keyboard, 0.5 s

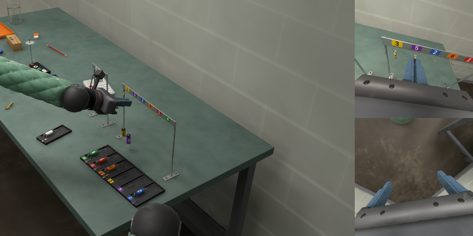R 3 785 545, 0 100 0, 1 0 100, 110. L -119 796 1325, 72 37 59, 63 0 -78, 3. Camera 998, 4 54 84, 100 -7 0

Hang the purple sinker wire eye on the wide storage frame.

L> d1 f1 w1 z2
